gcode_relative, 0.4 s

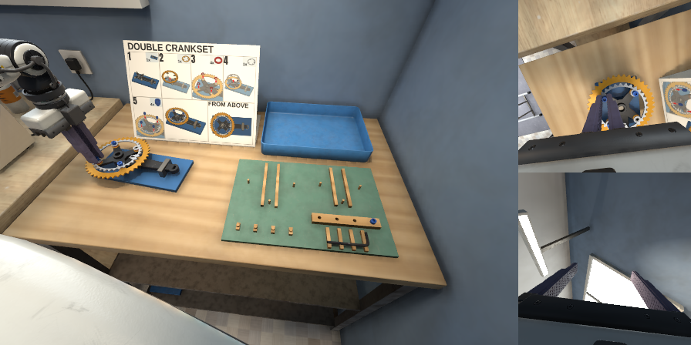R 385 -14 1883, 63 71 32, 44 2 -90, 128. L 381 620 932, 0 1 -100, 99 14 0, 12. Base. Head 22 48. Camera 143 30 1359, 62 26 -74, 38 -92 0

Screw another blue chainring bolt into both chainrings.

T2 G91 G1 X0.5 Y0.0 Z-0.2 A-0.1 B0.2 C-45.2 S6.6
